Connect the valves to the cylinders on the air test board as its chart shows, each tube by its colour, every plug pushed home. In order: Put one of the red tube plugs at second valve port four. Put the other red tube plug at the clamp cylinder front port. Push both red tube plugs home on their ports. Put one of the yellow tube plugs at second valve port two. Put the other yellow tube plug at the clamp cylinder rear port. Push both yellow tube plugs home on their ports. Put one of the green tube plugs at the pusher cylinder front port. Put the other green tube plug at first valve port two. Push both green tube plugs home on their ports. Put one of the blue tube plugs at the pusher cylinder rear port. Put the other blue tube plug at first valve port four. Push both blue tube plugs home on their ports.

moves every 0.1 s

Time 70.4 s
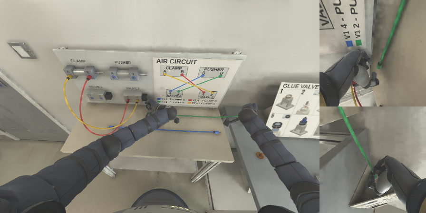C550 R636649352577564495506500600003t518534606i518558608m507545562r489543556l478542551e609610251 L480656366424564506493500400017t517475606i517430608m507457574r490460566l478461559e452610291

L503515500500501500500e504496504
L501513500e503498502
L500507500
L500502500
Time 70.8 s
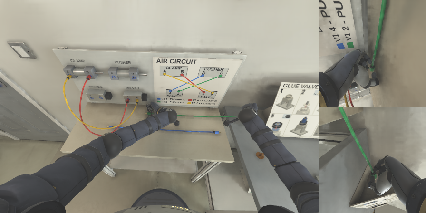C550 R636649352577564495506500600003t518534606i518558608m507545562r489543556l478542551e609610251 L481661367423564506492500400017t517475606i517430608m507457574r490460566l478461559e453609292

Li500500499
hold
Lt500496501i500504500
Lt501495500i501504500
Li501504500
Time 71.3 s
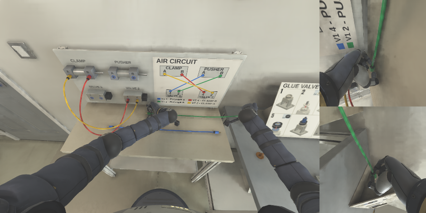C550 R636649352577564495506500600003t518534606i518558608m507545562r489543556l478542551e609610251 L481661367424564506492500400013t517473606i517433608m507457574r490460566l478461559e453609292

Li501505500
hold
Lt500498500i500505500
Lt500498500i500505500
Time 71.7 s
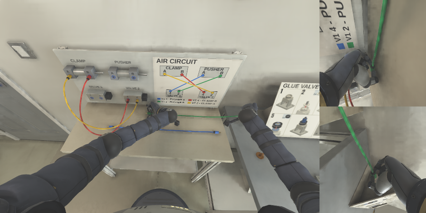C550 R636649352577564495506500600003t518534606i518558608m507545562r489543556l478542551e610610251 L481661367424564506492500400008t517470606i518438608m507457574r490460566l478461559e453609292

Lt500497500i500505500
Lt500501500i500500501
Lt501493497i501507496m500500499r500499499l501500499
Lt502485492i503514491m500500497r500500497l501500497
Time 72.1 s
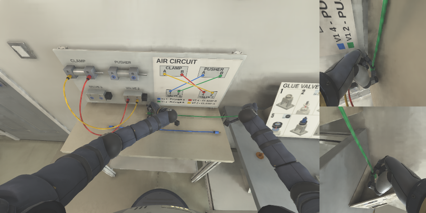C550 R636649352577564495506500600003t518534606i518558608m507545562r489543556l478542551e609610251 L481661367424564506492500400005t517469606i518441608m507457574r490460566l479461559e453609292

Lt502482491i503516489
L500499500t502485493i503514492m500500497r500500497
L501495500t502484491i503516490m500500497r500500497l500500498
R500500500 L501490500i502515490m500500497r500500497l501499498e496495506
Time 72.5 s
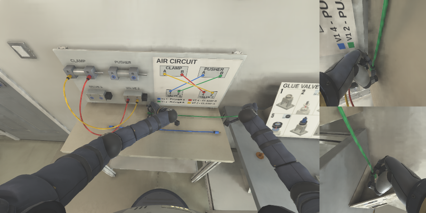C550 R636649352577564495506500600003t518534606i518558608m507545562r489543556l478542551e610610251 L481660366424564506492500400003t518467606i518442607m507457570r490460562l479461556e453609292

L501487500t500489493i502511493m500500497r500500497l501499498e494492508
L501488500t500493496i502508496m500500497r500500497l500499498e496493507
L501493500m500500497l500500498
Lm500500497r500499497l500500498
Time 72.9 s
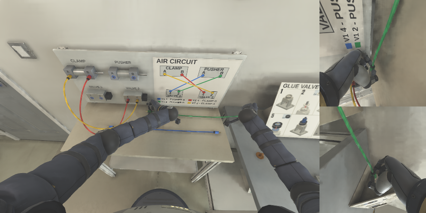C550 R636649352577564495506500600003t518534606i518558608m507545562r489543556l478542551e610610251 L481656366424564506492500400003t519467606i519441607m507457566r491460559l479460553e451606294

hold
hold
R499491499499499500500 L501489497499502500500t500490495i501511495m500499499r499499499l500499499
R499480499498497500500 L501478494499505499500
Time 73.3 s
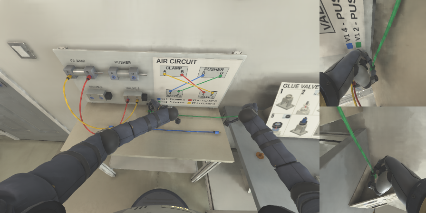C550 R636648352577564495506501600003t518534606i518558608m507545562r489543556l478542551e610610251 L482654366424564507491500400003t519467606i519441608m507457564r490459557l479460552e450606294

R498469498497495500500e516485498 L500466492499507499500
R495462497496493501500e519481498 L500458489498510499500t500487493i502513493m500499499r500498499
R490457498495491501500t500509496i503488493e518480499 L501451488498513498500t500485491i503514491l500499500
R486454498495490501500t500511494i503486491e517480502 L501449487498515498500t501483490i504516490
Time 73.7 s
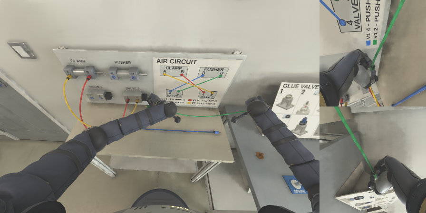C550 R634632351577564500495506600003t518534606i520558608m507545562r489543556l478542551e617603250 L482637362427566517476498403004t518467607i518442608m507455563r490457556l478459551e438604296

R483453498494489501500t500513493i502485490 L501447487497517498500t501481488i504518488
R482453498493488501500t502515492i500484489 L501447487497518498500t502479487i505520487e474483508
R481454499493488501500t503517491i503481487 L501447487497518498500t502478486i505521486e477481509
R479455499493488501500t503519489i505480485 L500449487497518498500e479482508
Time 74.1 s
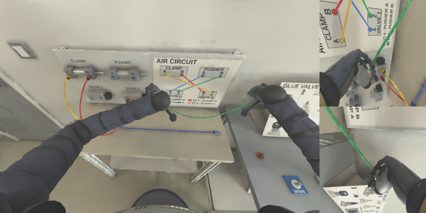C550 R626612351575565507477515596002t517534606i518558608m507545562r489543556l478542551e623594253 L483614357436569533451496413004t518467607i518442608m507455562r490457556l478458551e427598300

R475457499493488501500 L496451489497518498500
R470458499494487502500 L491452490497518498500
R463463499495487502500 L483457491497517497500
R458468498496488502500 L476464493498516497500
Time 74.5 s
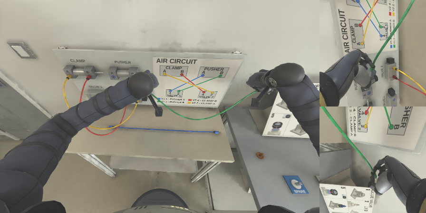C550 R613594351572568516459523588002t517534605i518558608m507545562r489543556l478542551e623588261 L480594353449573546429495429004t518467607i518442608m507455562r490457556l478458551e416590301

R453475499497488503500t502517490i505481486 L469472495499514497500
R450481499499489503500t502518490 L464479497499512497500
R448489499500490503500t501517490i504481486r500501500 L459487499499510497500
R448494499500491503500t501513494i504485490m500501499r500501499l500501499 L457492501500508498500t501481488i504517488l500500499
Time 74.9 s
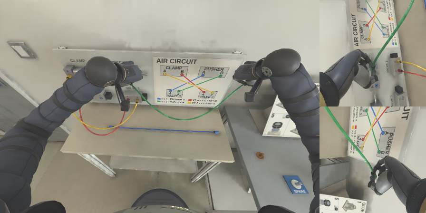C550 R591586351566571526444523579002t518534605i518558608m507545562r489543556l478542551e617588272 L465584352462575554417498444004t518467607i518442608m507455562r490457556l478458551e398586293

R447497499501492504500t500508496i502489493 L455497502500506498500t500485490i503515490
R447499499502492504500t500507497i502490494 L454499502500506497500t499489493i502510494m500500499
R447500499502492504500 L454500502500506497500
R447500499501492504500m500500501l500499501 L454500502501506498500t500490494
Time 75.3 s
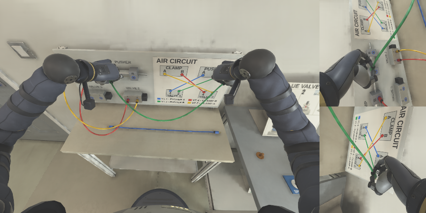C550 R568585351558573535433518572003t517534606i518558608m507546561r490543555l478543550e607592281 L446584353470576557412501453004t517467607i518441609m507455562r490457555l478458550e380582277

R447501499501492504500 L454500503501506498500m500500501
R447500500502492504500 L454500503500505498500
R448500500502491503500 L454500503500505498500
R448500499502491503500 L454500502500506497500
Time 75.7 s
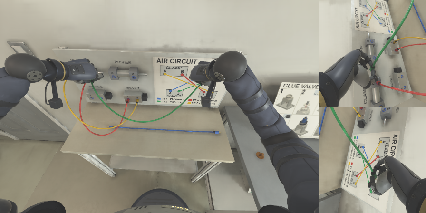C550 R544586351549575544424513564003t517534606i518558608m507546562r490543555l477542551e595594290 L426584354477576560408504460004t517467607i518441609m507455563r490457555l478458550e368573260

R447501499502492504500 L454500502500506497500
R447501499501492504500 L454499502501506498500
R448500499501492504500 L454500503501506498500
R448500499502492504500 L454500503500506498500
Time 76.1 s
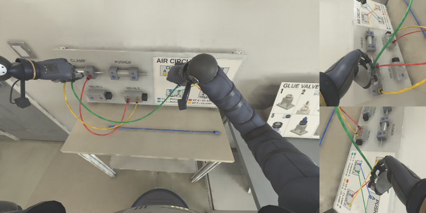C550 R520586351539577551416507554003t517534606i518558608m507546562r490543555l477542551e581595297 L406584356485576563405508469004t517467607i518441609m507455563r490457555l478458550e363564248

R448501500502491504500 L455500503500506498500e497490490
R447501500502491504500e476492511 L456502502500506498500
R447500500502491504500t501509496i503489493r500500501l501500500e484480515 L456505502501506498500
R448500500502490504500t501511494i503487491e482484513 L457511502501506497500
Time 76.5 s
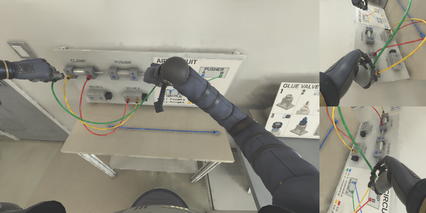C550 R497586351529577557410502543003t517534606i519558608m507546562r490543555l477542551e569591302 L386585357494576564403511477004t517467607i518441609m507455563r490457555l478458550e363562246

R450501500501489504500t501513493i502485490 L459521502500505497500
R452502501501488504500t502515492i501483489 L464532502500505498500t501489494i502512493l501500501
R462502502501488504500t502517491i503482487 L475542501501504498500t501487492i503514491
R474502501501488504500t502519489i503480485 L487549499500502498500t502484491i504516490
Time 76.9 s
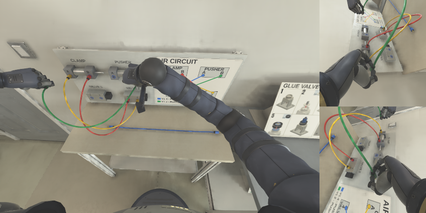C550 R476587352515577562404496527003t518534606i519558608m507546562r490543556l478542551e560589304 L372598358502576565402516485004t517467607i518442609m507455563r490457556l478458551e366572250

R485501502501489503500 L499552499500501498500t502485491
R491502503501490503500 L508552499500501498500t501490494i502511493m500500499l500500499
R494504504501491503500t502517491i504481487 L517550501500502497500e511524504
R494506506500493503500t501513494i503485490m500500499r500500499 L524545504500503496500e512523507
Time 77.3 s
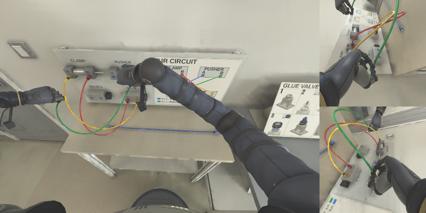C550 R470588353502576565401492512003t518534606i519558608m507546562r490543556l478542551e559590304 L374621357507575565403520487004t517467607i518442608m507455562r490457556l478458550e370583252

R495508508500495503500t500508496i502489493l500501499 L534536506500505496500
R496509508500496502500t500507497i502490494 L543526508500506495500
R497510509500497502500 L549516509500507495500
R498510509500499502500m500500501l501500500 L551509509501507495500
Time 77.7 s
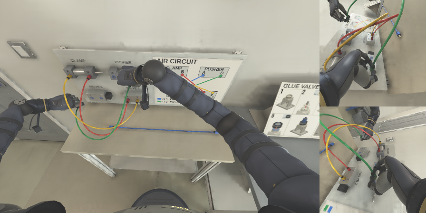C550 R467592357495576564401489506003t518534606i518558608m507546561r490543555l478543550e560592303 L392633361519574564404528496004t517467607i518442608m507455562r490457555l478458550e376593256

R499510508500500502500 L548506509501506496500e512512512
R499509508501500502500 L542504510500506496500e512509514
R499507511 L532503512500505496500t501489494i503512493m500500501l500500501
R500504514500500501500 L523503514500503497500t500490495i502511494
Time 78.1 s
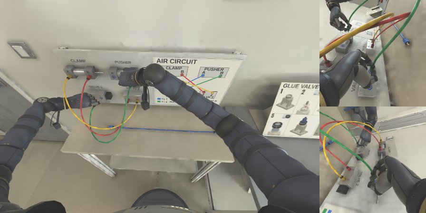C550 R467596361494576565401487506003t518534606i518558608m507546562r490543555l478542550e560593302 L410635365529572563406533504004t517467607i519442608m507455562r490457555l478458550e382598262

R500501514 L512501514
R501500512 L504500512t501490495
R501499506 L500499506
R500499501
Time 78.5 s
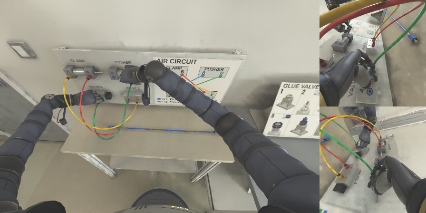C550 R467596366493576565401486506003t518534606i518558608m507546562r490543555l478542550e559592303 L414635370530572563406534505004t517467607i518442608m507455563r490457556l478458551e385599267

hold
hold
hold
hold
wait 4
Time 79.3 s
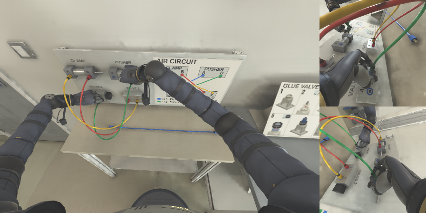C550 R467596366493576565401486506003t518534606i518558608m507546562r490543555l478542550e559592303 L414635370530572563406534505004t517467607i518442608m507455563r490457556l478458551e385599267

hold
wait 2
R501501502 L500500502
R501502504 L500501504
R501501504 L500501504
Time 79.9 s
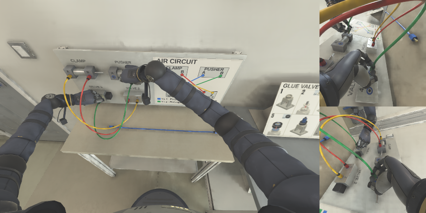C550 R467597367493576565401486506003t518534606i518558608m507546562r490543555l478542550e559592303 L414636371530572563406534505004t517467607i518442608m507455563r490457556l478458551e386599269

R500500503 L500500503
R500499503 L500500503
R500499503 L500500503
R501499503 L500500503
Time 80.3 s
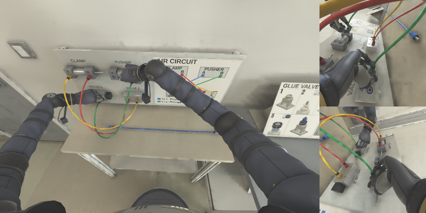C550 R467597369493576565401486506003t518534606i518558608m507546562r490543555l478542550e559591303 L413636372530572562406534505004t517467607i518442608m507455563r490457556l478458551e387598270

R502499503 L500500504
R503499505 L500501505t502487493i503513493
R503499506t500509495i502489493r500500501l500499501 L501501507t502485491i503514491
R503499508t501511494i503487492 L501501507t502483490i503516489
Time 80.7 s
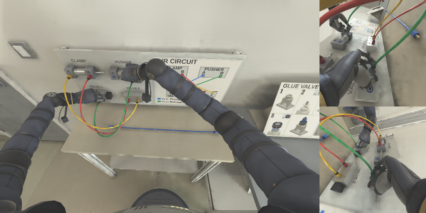C550 R467596370493576565401486506003t518534606i518558608m507546562r490543556l478542551e559591304 L414636374530572563406534505003t518467606i521442608m507455563r490457556l478458551e388598272

R503500509t500514493i503485490 L502500507t502481489i500517488
Rt501516492i504483489 Lt503479487i503520486
Rt501517490i504482487 Lt503478486
Rt501519489i504480486 L499500505500500500500
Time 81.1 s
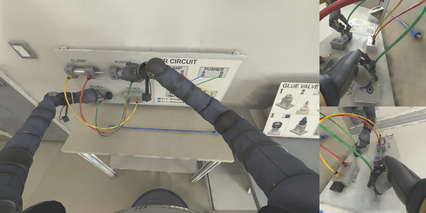C550 R467596371493576565401486506003t519534606i519558608m507546562r490543556l478541551e559591305 L414636375530572562406534506004t518467607i519442608m507455563r490457556l478458551e389598274

hold
hold
R501500504t501517490i504482487 L500500504t502480487i504519487
R500500502t500508496i502491495 L500500502t501490495i502509495
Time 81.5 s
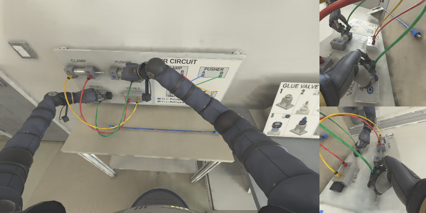C550 R467596371493576565401486506003t519534606i519558608m507546562r490543556l478541551e559590305 L414636375530572562406534506004t519467607i519442608m507455563r490457556l478458551e389598274

R500500501t500499500i500500501 Lt500501500i500500501
Rt500498500i500502500 L500500501t500502500i500498500
R500501500t500497500i499503500 L500500499t499503500i499497500
R499501498t499496499i499504499 L499501497t499504501i499496500
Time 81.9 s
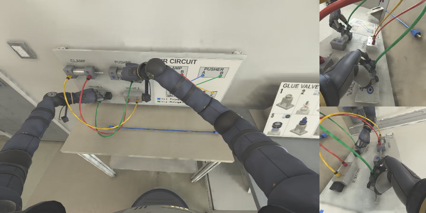C550 R467596370493576565401486506007t519531606i519561608m507546562r490543556l478541551e559591304 L414636374530572563406534506007t519470607i519440608m507455563r490457556l478458551e388598272

R500500490t499495501i499506499m500499504r500499502l500500501 L498500489t499505501i499494500m500501504r500501502l500501501
R501500483t499496501i499505500m500498507r500500504l500499503 L498500481t499502500m500502507r500502506l501502505
R501500484t499499501m500498507r500499504l501497504 L499499482t499500499m500502508r500501504l501503505
R500500489m500499507r500497505l501498505 L499499489m499500506r500503504l501502505
